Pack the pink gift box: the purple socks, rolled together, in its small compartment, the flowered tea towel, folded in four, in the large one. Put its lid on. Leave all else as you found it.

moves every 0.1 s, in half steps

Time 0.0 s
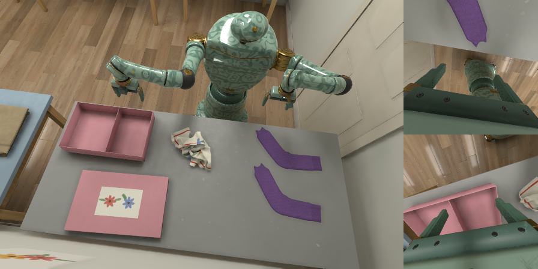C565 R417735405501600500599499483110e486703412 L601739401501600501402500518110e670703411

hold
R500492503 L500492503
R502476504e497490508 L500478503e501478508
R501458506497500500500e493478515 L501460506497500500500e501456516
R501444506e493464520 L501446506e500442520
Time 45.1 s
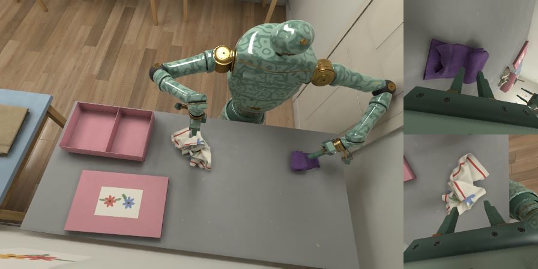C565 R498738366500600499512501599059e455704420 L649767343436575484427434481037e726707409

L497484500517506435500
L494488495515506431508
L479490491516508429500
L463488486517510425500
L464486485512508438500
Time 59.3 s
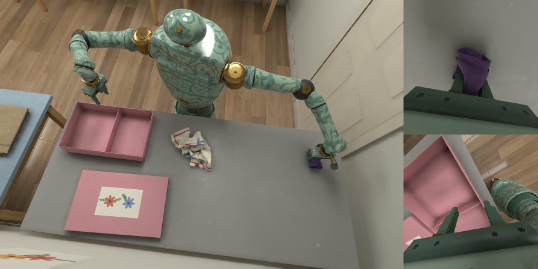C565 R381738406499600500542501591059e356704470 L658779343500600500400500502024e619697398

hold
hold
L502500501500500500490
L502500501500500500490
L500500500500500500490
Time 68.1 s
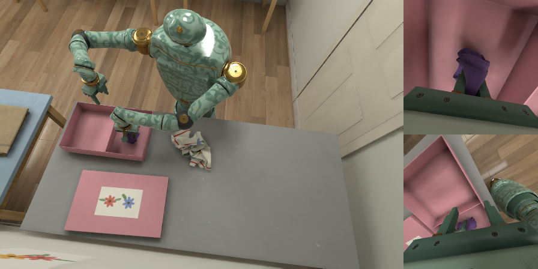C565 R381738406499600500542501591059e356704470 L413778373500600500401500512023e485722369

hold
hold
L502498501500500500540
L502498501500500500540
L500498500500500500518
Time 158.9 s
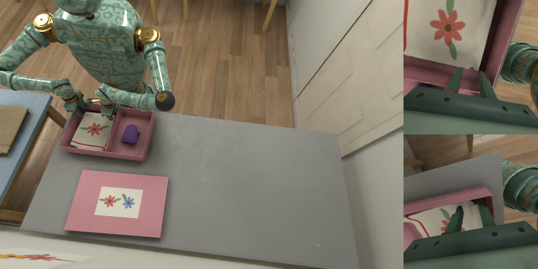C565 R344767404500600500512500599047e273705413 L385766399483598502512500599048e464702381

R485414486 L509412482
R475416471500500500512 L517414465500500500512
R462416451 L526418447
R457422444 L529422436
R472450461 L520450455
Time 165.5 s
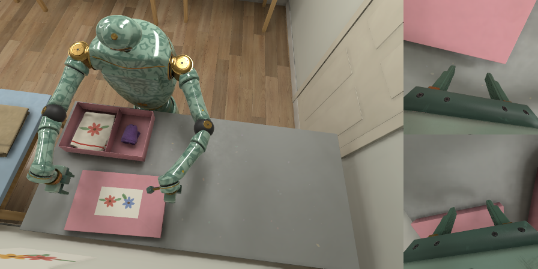C565 R351769304500600500508500600070e338724374 L473768295500600500507500600070e508720358

R500502500
R496498502 L496498502 B500502500
R489498504 L490498503 B500505500
R485498503 L485500503 B500507500
R480500503 L480500503 B500509500
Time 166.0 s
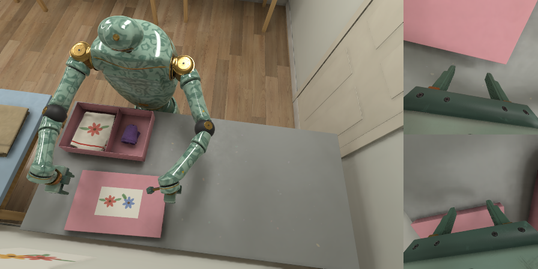C565 R351769303500600500508500600070e339724374 L473769295500600500507500600070e509720357

R475500503 L474498505 B500512500
R472500507 L471498505 B500514500
R470498507 L471500505 B500515501
R468498506 L469500504 B500515501
R468498506 L466498505 B500515500
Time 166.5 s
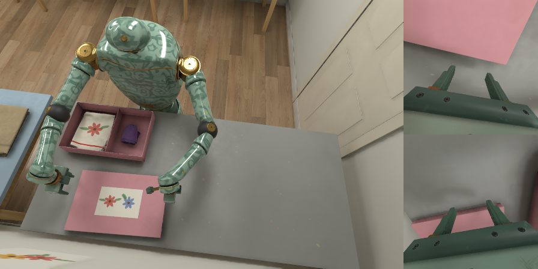C565 R350769303500600500507500600070e342725374 L472769295500600500507500600070e512720355

R471500505 L469498504 B500514500
R474500505 L474498505 B500513500
R476500505 L478498503 B500511500
R482498504 L482498504 B500509500
R488498503 L488498503 B500506500
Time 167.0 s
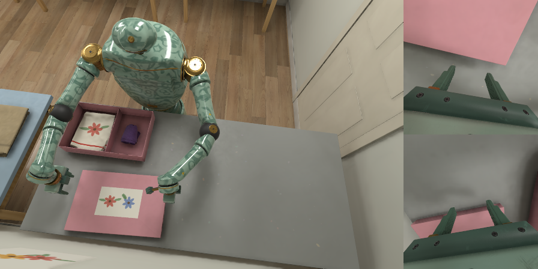C565 R350769304500600500507500600070e345725375 L472769295500600500507500600070e514720353

R493498502 L493498502 B500503500
hold
hold
hold
R503524490 L493524490
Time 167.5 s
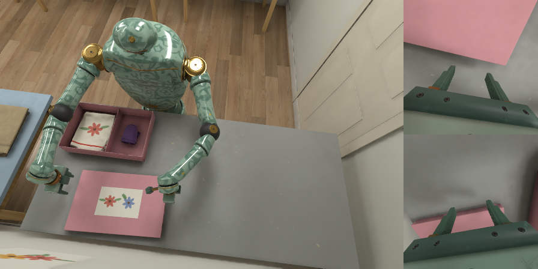C565 R350769304500600500507500600070e345724375 L472769294500600500507500600070e514720353

R507548478 L486548479
R513550480 L481552483
R516534489 L482536494
R517516498 L482516501
R517504501 L483506502
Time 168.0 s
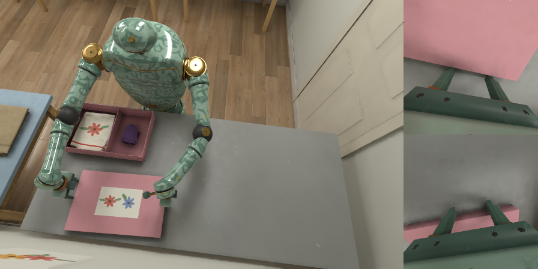C565 R353779300500600500507500600070e352725372 L467778291500600500507500600070e506724353

R516500499 L486502502
R513500500 L486500502
R513498500
L488500503
hold
hold
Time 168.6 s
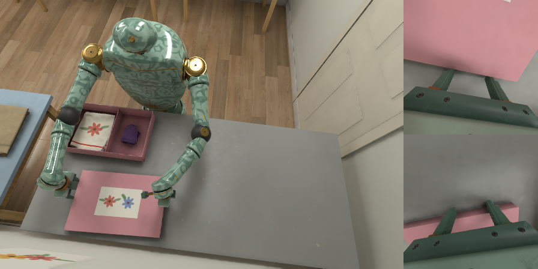C565 R354779300499600500507500600070e353726372 L466778291501600500508500600070e505724352

L490500503500500503500
L490498503500502503500
R511490498 L490490503
R510478500 L490478503
R510452500 L489454504
R508432503 L488432506
R507418508 L487416513
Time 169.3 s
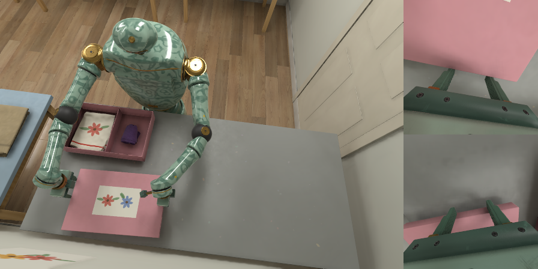C565 R354771300499600500508500600070e352723372 L466771292501600500508500600070e506720352

R504414518 L484412521
R500418536 L481418538500504503500
R496428555 L475428556
R491446571498500499500e412486546 L471446574
R488466584e402480559 L467462586
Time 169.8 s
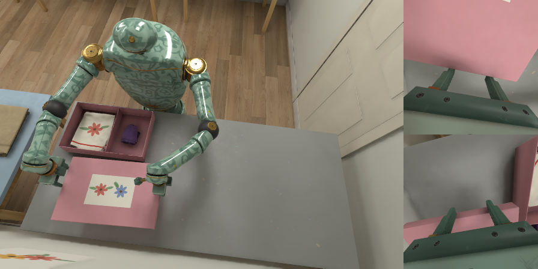C565 R352753311498600499508501600070e337720378 L463752302501600499508501600070e513712352

R485480599501500496500 L466476597502504504500
R482484609 L463480608
R481488617502500497500 L462486612503504502500
R481492617502500497500 L461490614
R481496617 L462494612503504502500
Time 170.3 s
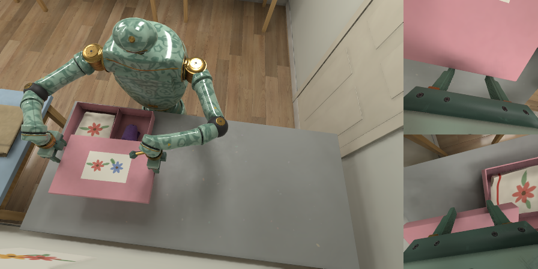C565 R345749338498600499509501600070e314716399 L456749328501600498510501600070e522707354

R483500615504500495500 L462496612503504502500
R483502615502500497500 L464498613
R481502617502500497500 L463500615503504502500
R482504612 L463502610
R484504606502500497500 L467502603503504502500e466492492
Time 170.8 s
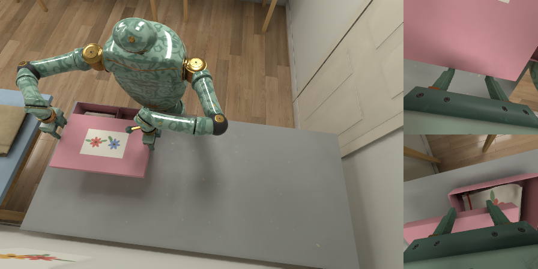C565 R337750367498600499511501599070e301712427 L448749355501600499511501599070e520702354

R488506594 L469506590e464498490
R491508581502500497500 L472508579e462498491
R492514570 L475512569e460500492
R495518562 L477516560500504503500e463506492
R498522556501500496500e507462566 L479520554e465512493
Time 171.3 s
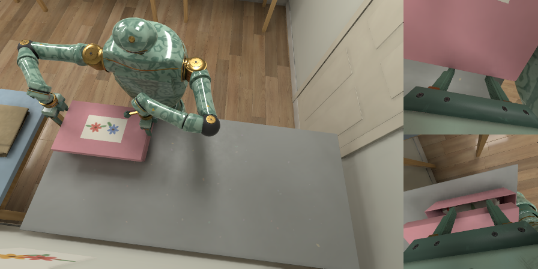C565 R332753387498600499511501599070e300703451 L443752374501600500512500599070e511701352

R500524546 L483522545
R504516528 L487514527
hold
hold
hold
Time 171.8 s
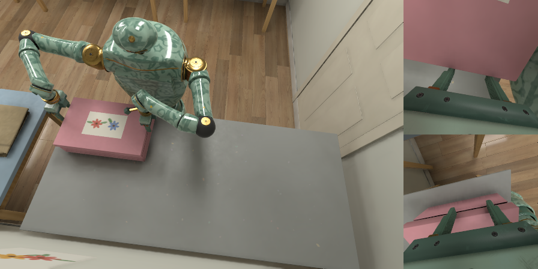C565 R331756393499600500512501599070e301699459 L442756380501600500512500599070e508703351

hold
R512502501 L495500504500502503500
R512504501502498497500 L496504505
R510504500 L496508505
R508504499 L496508502500502503500
